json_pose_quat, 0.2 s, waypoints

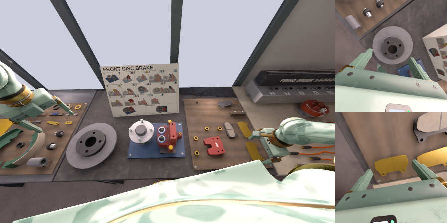R 193 -481 41, 0 1 -100, 98 -20 0, 110. L 431 367 224, -1 0 -100, 57 -82 0, 100. Base. Head -12 54. Camera 118 -15 595, 57 -12 -81, -21 -98 0
{"right": {"position": [0.193, -0.481, 0.041], "rotation": [0.004, -0.776, -0.631, -0.003], "gripper": 0.110}, "left": {"position": [0.431, 0.367, 0.224], "rotation": [0.001, -0.955, -0.297, 0.002], "gripper": 0.100}, "base": [0.000, 0.000, 0.000], "head": [-0.208, 0.943]}

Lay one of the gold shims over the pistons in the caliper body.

{"right": {"position": [0.192, -0.484, 0.032]}}
